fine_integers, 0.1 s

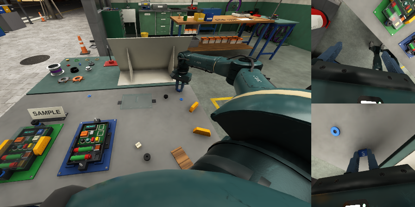R 494 -539 20, 0 0 -100, 94 33 0, 23. L 421 416 237, 0 0 -100, 0 -100 0, 110. Base. Head -37 44. Camera 95 -49 478, 58 -43 -69, -60 -80 0
49410,-53939,1962,-18165,-25566,15,2266,42127,41614,23733,31412,4,1,11000,0,0,0,-6402,7678

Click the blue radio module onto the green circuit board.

49429,-53829,3212,-18221,-25527,13,0,42127,41616,23733,31412,4,2,11000,1,3,0,-6396,7676
